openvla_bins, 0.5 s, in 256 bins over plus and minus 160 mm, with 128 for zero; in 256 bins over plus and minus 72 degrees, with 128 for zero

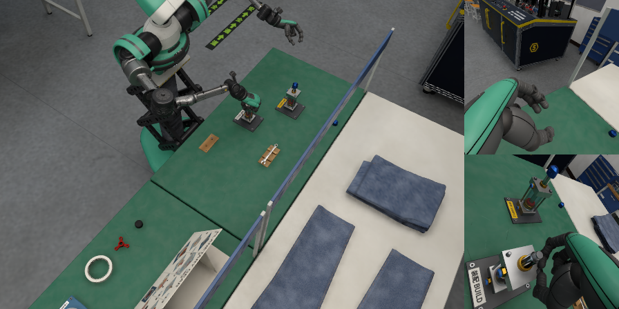R 95 -224 1875, -3 54 84, 99 -10 10, 0, tips 16 35 106, 23 55 107, 6 43 65, -10 41 58, -21 40 53. L 332 -584 1943, 41 88 23, -82 47 -33, 30, tips 15 -24 124, 24 -69 125, 6 -70 125, -10 -40 66, -21 -40 59. Base. Camera 1574, 2 -55 -84

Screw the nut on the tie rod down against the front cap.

126 129 127 127 169 190 0 129 128 128 128 128 128 128 129 126 128 130 126 128 129 127 128 128 128 128 128 128 81 128 128 128 128 128 128 128 128 128 128 128 128 128 128 128 128 128 128
